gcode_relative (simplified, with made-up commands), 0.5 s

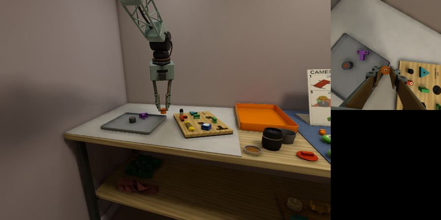R 1164 73 84, 19 8 -98, 40 -92 0, 30. Base. Camera 323 -232 327, 91 31 -29, 32 -95 -4

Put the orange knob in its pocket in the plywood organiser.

G91 G1 X-28.5 Y-115.1 Z7.6 A-0.1 B0.1 C-14.7 S24.7
